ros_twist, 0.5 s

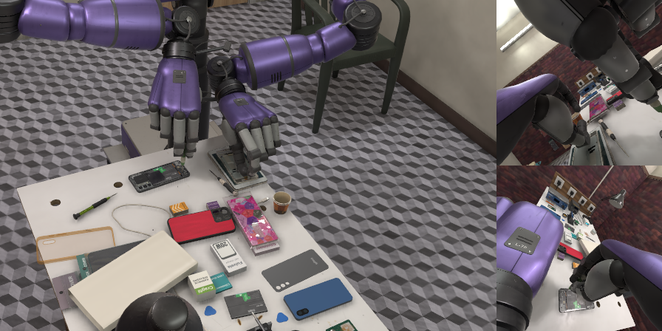R 627 -306 99, 8 -8 -99, 90 -42 11, 0, tips 28 71 217, 42 92 220, 10 89 219, -18 75 98, -39 73 89. L 764 -168 59, 62 -6 -78, -78 7 -62, 12, tips 29 -54 196, 30 -110 198, 11 -76 130, -17 -70 116, -37 -69 104. Camera 1810 -852 1126, -65 42 -64, 48 87 8

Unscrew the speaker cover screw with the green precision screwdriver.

right_twist: {linear: {x: 0.001, y: 0.001, z: 0.008}, angular: {x: 0.00, y: 0.00, z: 0.00}}
right_gripper: {position: 0.000}
right_thumb: {thumb_x: 0.000, thumb_y: 0.000, thumb_z: 0.000}
right_index: {index_x: 0.000, index_y: 0.000, index_z: 0.000}
right_middle: {middle_x: 0.000, middle_y: 0.000, middle_z: 0.000}
right_ring: {ring_x: 0.000, ring_y: 0.000, ring_z: 0.000}
right_little: {little_x: 0.000, little_y: 0.000, little_z: 0.000}
left_twist: {linear: {x: 0.000, y: 0.000, z: 0.000}, angular: {x: 0.00, y: 0.00, z: 0.00}}
left_gripper: {position: 0.012}
left_thumb: {thumb_x: 0.000, thumb_y: 0.000, thumb_z: 0.000}
left_index: {index_x: 0.000, index_y: 0.000, index_z: 0.000}
left_middle: {middle_x: 0.000, middle_y: 0.000, middle_z: 0.000}
left_ring: {ring_x: 0.000, ring_y: 0.000, ring_z: 0.000}
left_little: {little_x: 0.000, little_y: 0.000, little_z: 0.000}
